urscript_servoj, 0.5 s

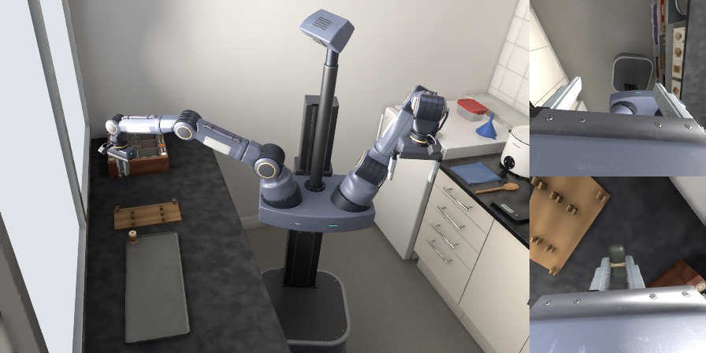R joints 100 50 -7 30 11 80 -77, -60 -814 151, -1 0 -100, -46 -89 0, 23. L joints -18 15 3 60 -21 111 15, 431 210 515, 0 0 -100, 0 -100 0, 110. Torso joints 563. Base. Camera 1564 -238 1248, -83 1 -56, -2 100 5
servoj([1.7533, 0.8794, -0.1290, 0.5279, 0.1836, 1.3973, -1.3408]) # right
rq_move(203) # right
servoj([-0.3229, 0.2696, 0.0520, 1.0504, -0.3624, 1.9332, 0.2634]) # left
rq_move(0) # left
set_torso([0.563])
set_base([0.000, 0.000, 0.0000])

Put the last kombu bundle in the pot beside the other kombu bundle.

servoj([1.7583, 0.8906, -0.1275, 0.5056, 0.1872, 1.4136, -1.3338]) # right
rq_move(207) # right
servoj([-0.3255, 0.2659, 0.0531, 1.0539, -0.3629, 1.9333, 0.2666]) # left
set_base([-0.088, -0.027, -0.0001])
